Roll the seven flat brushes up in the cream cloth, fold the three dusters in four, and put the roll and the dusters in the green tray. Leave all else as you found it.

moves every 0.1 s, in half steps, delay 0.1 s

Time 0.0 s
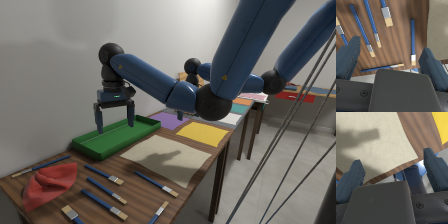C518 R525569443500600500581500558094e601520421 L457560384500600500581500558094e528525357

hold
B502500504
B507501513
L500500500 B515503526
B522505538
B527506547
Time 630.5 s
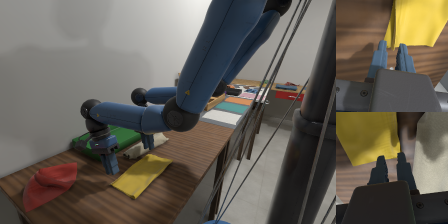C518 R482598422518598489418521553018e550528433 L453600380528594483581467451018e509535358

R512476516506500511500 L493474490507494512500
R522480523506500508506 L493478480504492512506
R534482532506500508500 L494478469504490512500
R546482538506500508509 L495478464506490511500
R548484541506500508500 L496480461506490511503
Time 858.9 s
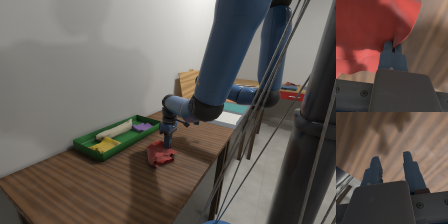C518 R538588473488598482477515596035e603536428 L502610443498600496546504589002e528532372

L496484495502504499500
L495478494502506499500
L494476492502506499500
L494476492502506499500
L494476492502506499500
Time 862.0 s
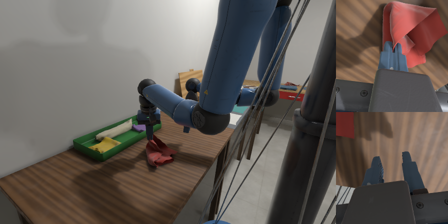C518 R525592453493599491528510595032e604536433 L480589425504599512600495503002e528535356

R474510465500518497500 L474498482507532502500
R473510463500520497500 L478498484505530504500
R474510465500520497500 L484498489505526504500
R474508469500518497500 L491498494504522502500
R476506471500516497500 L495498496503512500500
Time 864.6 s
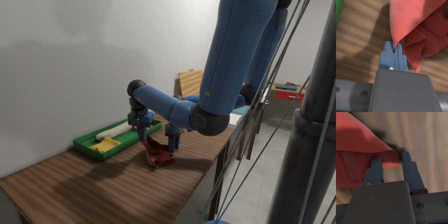C518 R509609436498600497555503584032e589536436 L474589422506598516597498474002e527535355

hold
hold
hold
R502502499
R502506499
R500508500
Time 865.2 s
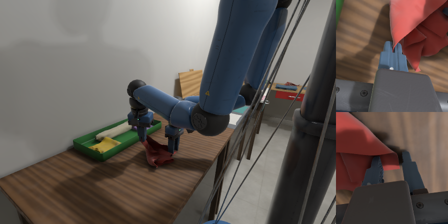C518 R509610435498600497554503584032e589536436 L474589422506598516597498474002e527535355

R500506500
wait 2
R500506500500500500493
R499504498
R498504497500500500487
hold
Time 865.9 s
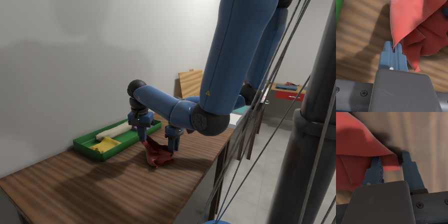C518 R509610435498600497554503584033e588536436 L474589422506598516597498474002e527535355

R498504497500500500486
R500504497
R500504497500500500495
R500506497
R499506498
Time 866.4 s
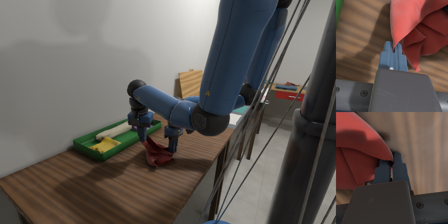C518 R508610434498600497554504584008e588536436 L474588422506598516597498474002e527535355

R498506497 L500500500
hold
R500504497
hold
hold
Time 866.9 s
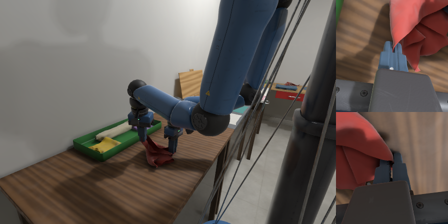C518 R508610434498600497554504584008e588536436 L474589422506598516597498474002e527535355

hold
R500502500500500500497
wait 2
R500502500499498498500
R501496502499494498500
R500492503500488500500
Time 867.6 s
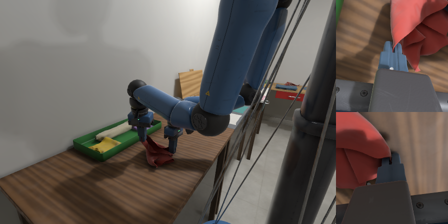C518 R508610434499600497553504585003e587536436 L474589422506598516597498474002e527535355

R500486503501484502500
R501480504501482502500
R500476507498478501500
R500476507498478501500
R500476507501478502500
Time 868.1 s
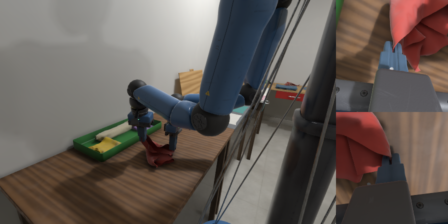C518 R508605435498600496538505593003e589536436 L474588422506598516597498474002e527535355

R500476507501478502500
R500478507500478500500
R499482506500480500500
R500486503500482500500
R501490502500486500500
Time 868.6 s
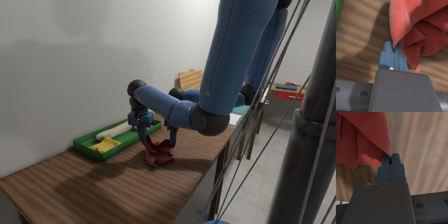C518 R508600437498600496518504598003e589536436 L474588422506598516597498474002e527535355

hold
R500500500500498500500
R500500500
hold
hold
R500496503501490502500 L500498500498504501500
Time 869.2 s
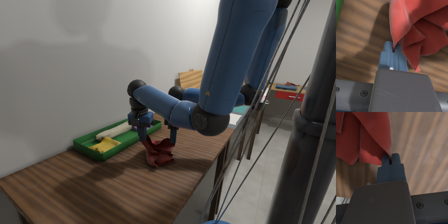C518 R508599437498600496513505599003e589536436 L474589422506598516597498474002e527535355

R499490506502480503500 L500494497500506503500
R500482510502476503500 L502490496501508504500
R500474513504472505500 L501488494499508506500
R498468514504470505500 L502484493498508507500
R498464517504468505500 L501480492498510507500
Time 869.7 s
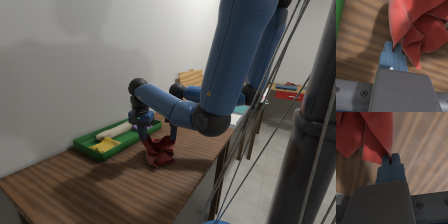C518 R508594439495600497492502600003e590536436 L474586421503599515595502469002e528535354

R499460518504466505500 L502480493499510506500
R499460518504466505500 L502478493499510506500
R498462517505466504500 L504478492496510505500
R498464517505468504500 L504478495498510507500
R498464517506472505500 L505476496500508507500
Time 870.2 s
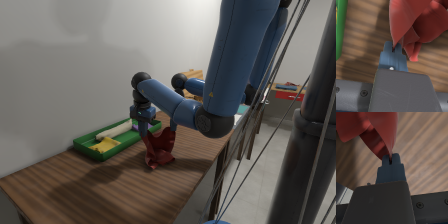C518 R507583444492600499461498592003e591536437 L475580419499599513591506460002e530536353

R498464517508474504500 L505474496500508507500
R498464517509474506500 L506472495499508508500
R496462518509474506500 L506468495500506510500
R496462518509476506500 L506466495500506510500
R496462515509476506500 L506466495500508510500
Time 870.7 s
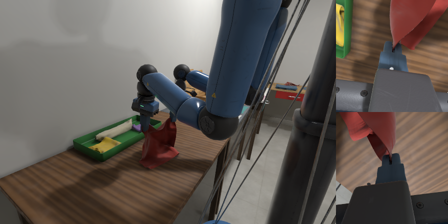C518 R507574449487599503441490580003e591536437 L476573418493599514588513454002e531536351

R498462514509476506500 L505466494500508510500
R498464514509476506500 L506466495500506507500
R497466512508478504500 L505466496500506507500
R498466511508480504500 L503468498499506508500
R500466510508486504500 L503470498502504509500
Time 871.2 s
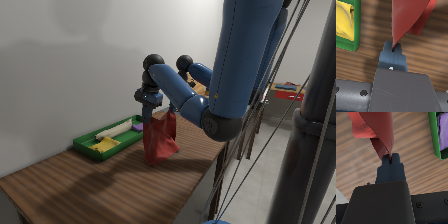C518 R506564453481598508426480564003e591536437 L478564416485598515583520448002e533536350

R500468507508494504500 L503468498503500508500
R500466507506496505500 L503466498502500506500
R500464507506496505500 L502466499502500506500
R500466507506498505500 L502466499502500506500
R499466506505498504500 L502466499502498506500
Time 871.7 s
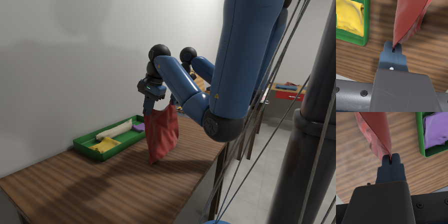C518 R506555455476596513422473556003e590536437 L479555416479596517581527448002e534536349

R499468506505496504500 L503468500502498506500
R501472504505496504500 L503470500502500506500
R501476504505498504500 L502474499502500506500
R501478504505498504500 L502478499502500506500
R501484502504498502500 L500486500501500504500
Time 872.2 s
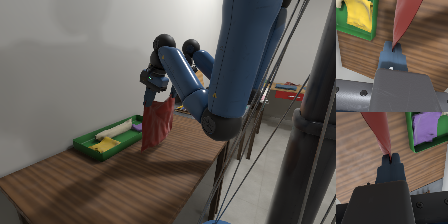C518 R506546457471594517422466552003e588536437 L479546415472594519579533449002e533536350

R500490500504498502500 L500490500501500504500
hold
hold
hold
hold
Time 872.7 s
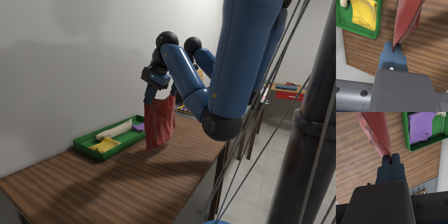C518 R506544457470593519421464551003e588536437 L479544415470593519579536449002e533536350

hold
hold
hold
hold
hold
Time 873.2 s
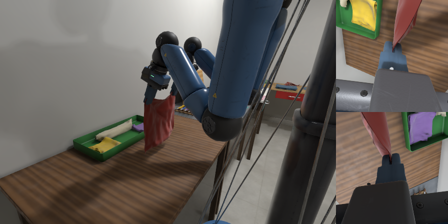C518 R506544457470593519421464551003e588536437 L479544415470594519579535449002e533536350

hold
hold
hold
hold
hold
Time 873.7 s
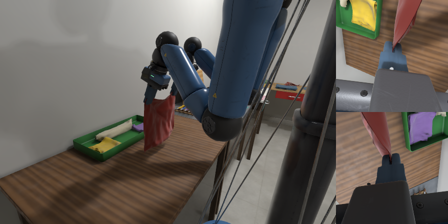C518 R506544457470593519421464551003e588536437 L479544415470594519579535449002e533536350

hold
R498506504 L496504501
R496512508 L491510502
R494516509499498498500 L490516503
R496518508 L491520502499500498500
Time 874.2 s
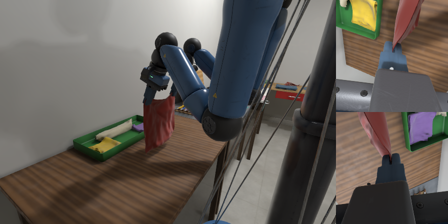C518 R505546458470593519421464551003e588536437 L478545416470594519579535449002e533536350

R502520503499500496500 L499520498498500494500
R509518496497500492500 L508518494497500492500
R513518490494500492500 L516516491495500494500
R519516488494500492500 L519516488495500494500
R522514486497500492500 L522514486495500494500
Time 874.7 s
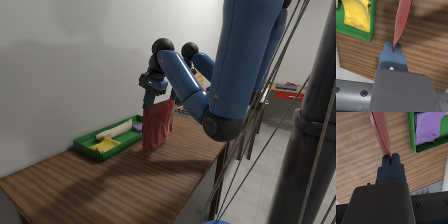C518 R506551458475595516419470551003e589536437 L479551415475595517580530448002e534536349

R524512485497500492500 L524514485494500492500
R527512482494500492500 L527512482496500491500
R528512481494500492500 L528512481496500491500
R527514482494500492500 L527512482494500492500
R527516482495500494500 L527514482495500494500
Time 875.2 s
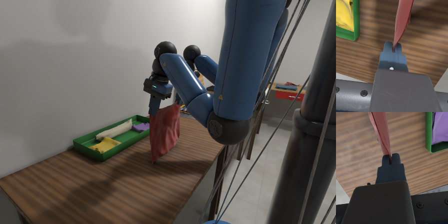C518 R514555453482598511417479552003e594536436 L487555410483598512582521447002e537536345

R528518484495500494500 L528518484495500494500
R528520484495500494500 L528520484497500492500
R525520484496500491500 L525520484496500491500
R524520485496500491500 L522520486494500492500
R520522487495500494500 L520522487495500494500
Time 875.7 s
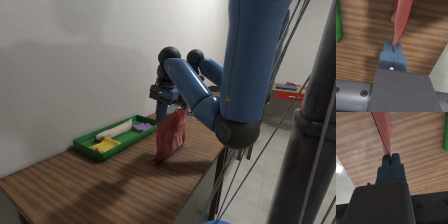C518 R521560448489599507416488553003e600536436 L494560405490599507584512446002e540536341

R520524487495500494500 L520524487495500494500
R520524487497500492500 L520524487495500494500
R520524487497500492500 L522526486497500492500
R522526486495500494500 L522526486498500494500
R522526486496500495500 L521526484496500495500
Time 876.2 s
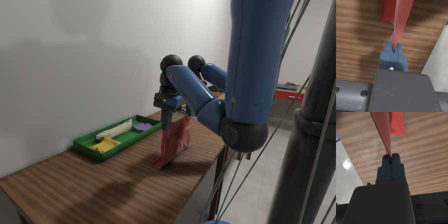C518 R526566445495600503416494554003e603536435 L499566402495600503584506446002e542536337

R520524487496500495500 L520526487496500495500
R520524487496500495500 L520524487496500495500
R520524487496500495500 L520524487496500495500
R519524488496500495500 L519524488498500494500
R519524488496500495500 L519524488498500494500
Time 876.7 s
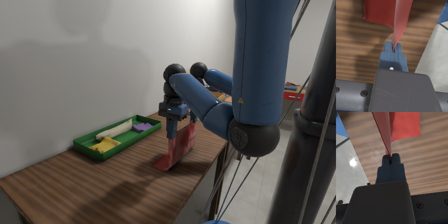C518 R532574441500600500416500554003e609535435 L504574399500600500584500446002e544535332

R518524487496500495500 L519524488495500494500
R518524487496500495500 L519524488495500494500
R517522490496500495500 L516522488496500495500
R514518492496500495500 L513516490496500495500
R508512494496500495500 L510512493
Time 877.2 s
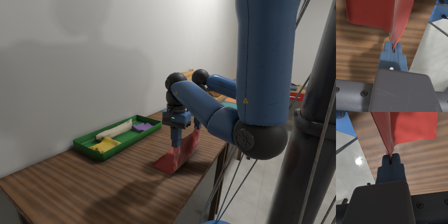C518 R537581438505600496416507554003e613534435 L510581395505600496584493446002e546534329

R503504498 L505506496500500497500
hold
hold
hold
R498502504500500497500 L496500505498500497500
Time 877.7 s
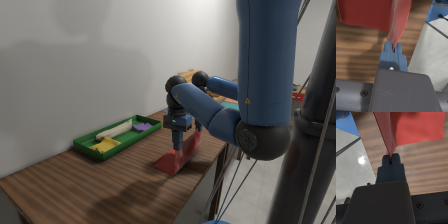C518 R538582437507600495416509554003e613534435 L511582394507600496584492446002e546534328

R493504508499500496500 L492502509496500495500
R486506511496500495500 L486506511496500495500
R482508513495500494500 L481508514495500494500
R481510514497500492500 L476508515495500494500
R479510516497498492500 L476510515495502494500
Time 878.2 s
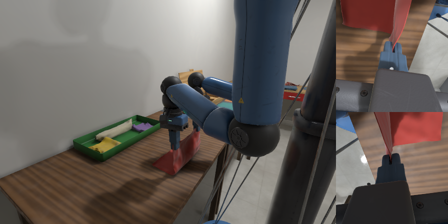C518 R536583439511599493417513554003e608535435 L508583397511599493584487447002e544535334

R479512516497500492500 L481512514495500494500
R480514513495500494500 L481512514495500494500
R481514512495500494500 L480514513495500494500
R480516513497500492500 L478516511495500494500
R480518513497500492500 L481518512495500494500
